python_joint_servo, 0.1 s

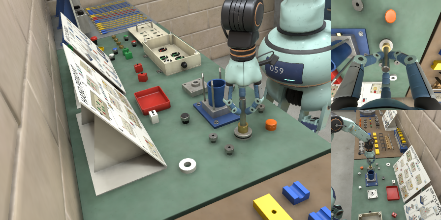R joints -10 32 102 -1 41 -25, 490 89 93, 0 0 -100, 81 59 0, 11, tips 0 -13 147, 11 7 146, -12 8 146. Torso joints 313. Base. Camera 1046 455 546, -52 -65 -55, -71 69 -15
arm.servo_j([-0.178, 0.552, 1.789, -0.022, 0.720, -0.440])
arm.gripper.move(0.011)
arm.move_thumb(0.000, -0.013, 0.147)
arm.move_index(0.011, 0.007, 0.146)
arm.move_middle(-0.012, 0.008, 0.146)
torso.move(0.313)
base.move(0.000, 0.000, 0.000)

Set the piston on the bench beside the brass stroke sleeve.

arm.servo_j([-0.177, 0.551, 1.791, -0.021, 0.720, -0.441])
arm.gripper.move(0.016)
arm.move_thumb(0.000, -0.016, 0.147)
arm.move_index(0.014, 0.009, 0.146)
arm.move_middle(-0.015, 0.010, 0.146)
